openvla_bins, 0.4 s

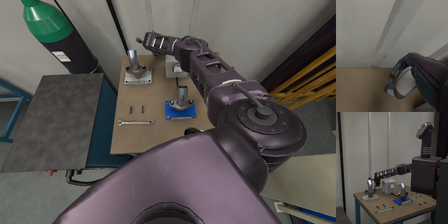R -62 -346 761, -16 30 94, 56 -76 33, 4, tips 14 26 90, 15 48 92, 5 37 56, -8 35 50, -18 34 45. Base. Head -32 66. Camera 576, 0 -41 -91

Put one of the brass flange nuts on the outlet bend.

128 117 104 128 128 128 1 128 128 128 128 128 128 128 128 128 128 128 128 128 128 128 128 128 128 128 128
